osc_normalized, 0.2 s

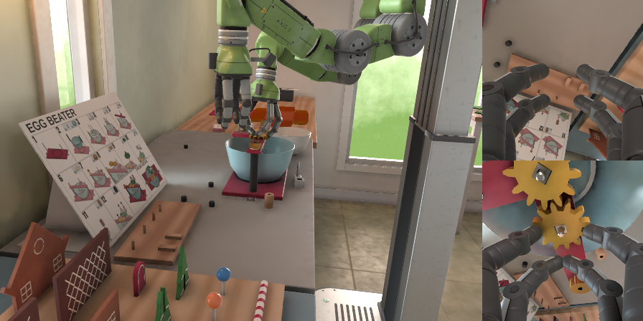R 415 136 981, 7 21 -97, -97 24 -2, 40, tips 18 -27 146, 18 28 146, -18 6 146, -18 -6 146. L 437 468 1086, 0 0 -100, -41 91 0, 27, tips 19 21 147, 18 -21 147, -18 -21 147, -18 21 147. Base. Camera 289 1304 1269, 14 -94 -31, -99 -16 3

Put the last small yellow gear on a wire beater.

[-0.001, -0.002, 0.004, 0.000, 0.000, 0.000, 0.43, 0.000, -0.032, 0.003, 0.000, 0.035, 0.009, 0.000, 0.097, 0.019, 0.000, -0.096, 0.020, 0.000, 0.000, 0.000, 0.000, 0.000, 0.000, 0.57, 0.000, 0.000, 0.000, 0.000, 0.000, 0.000, 0.000, 0.000, 0.000, 0.000, 0.000, 0.000, 0.000, 0.000, 0.000]
